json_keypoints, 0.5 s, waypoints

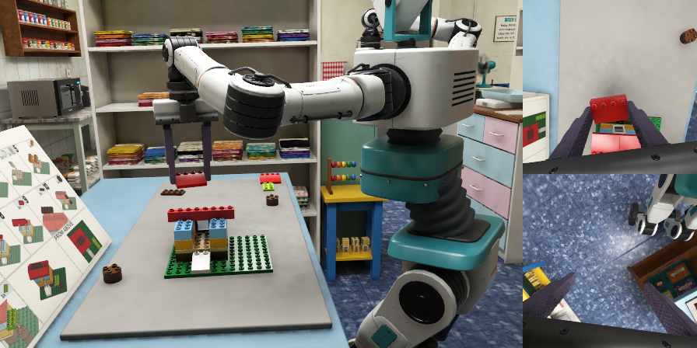R 341 -377 1080, 0 0 -100, 0 100 0, 128. L 360 446 980, 0 0 -100, -58 -81 0, 63. Base. Camera -353 1082 1222, 61 -75 -25, -78 -62 -3
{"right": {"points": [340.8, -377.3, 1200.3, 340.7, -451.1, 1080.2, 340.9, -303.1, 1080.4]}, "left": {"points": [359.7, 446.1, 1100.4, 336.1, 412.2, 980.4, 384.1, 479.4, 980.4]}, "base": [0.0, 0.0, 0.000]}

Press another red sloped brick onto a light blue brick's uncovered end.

{"right": {"points": [340.8, -377.2, 1200.3, 340.7, -451.2, 1080.3, 340.9, -303.2, 1080.3]}, "left": {"points": [281.0, 537.9, 1110.6, 254.8, 512.6, 990.6, 306.1, 564.0, 990.6]}}
